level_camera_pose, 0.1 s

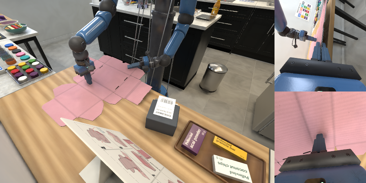R -272 478 598, 2 100 0, -61 1 -79, 0. L -40 447 707, -98 19 -9, 16 96 21, 7. Base. Camera 1293, 1 68 74, 100 -2 0
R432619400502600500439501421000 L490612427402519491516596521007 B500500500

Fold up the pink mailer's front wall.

R431621399501600500439500421000 L491608426403525493522594528000
